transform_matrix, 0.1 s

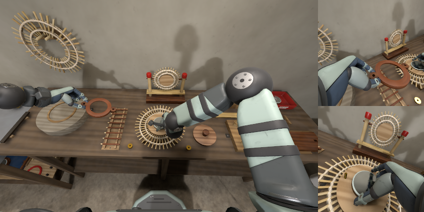R 498 -7 64, 18 41 -90, 94 -34 3, 57, tips 12 -8 104, 13 85 105, 5 38 54, -8 35 48. L 463 303 261, -2 -57 -82, -100 3 1, 8, tips 13 -23 104, 13 -51 106, 6 -37 56, -9 -35 50. Base. Head 0 50. Camera 131 2 648, 64 0 -77, 0 -100 0
right matrix: 0.294 0.939 0.180 0.498 0.847 -0.343 0.406 -0.007 0.443 0.033 -0.896 0.064; gripper: 0.057; thumb: 0.012 -0.008 0.104; index: 0.013 0.085 0.105; middle: 0.005 0.038 0.054; ring: -0.008 0.035 0.048
left matrix: -0.020 -1.000 -0.024 0.463 -0.823 0.030 -0.567 0.303 0.568 0.008 -0.823 0.261; gripper: 0.008; thumb: 0.013 -0.023 0.104; index: 0.013 -0.051 0.106; middle: 0.006 -0.037 0.056; ring: -0.009 -0.035 0.050
base: 0.000 0.000 0.000
head: -0.001 0.879

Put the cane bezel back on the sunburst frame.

right gripper: 0.059; thumb: 0.013 -0.010 0.103; index: 0.013 0.087 0.104; middle: 0.005 0.038 0.059; ring: -0.008 0.034 0.053
left matrix: -0.020 -1.000 -0.024 0.463 -0.823 0.030 -0.567 0.303 0.568 0.009 -0.823 0.261; gripper: 0.000; thumb: 0.013 -0.028 0.103; index: 0.014 -0.045 0.104
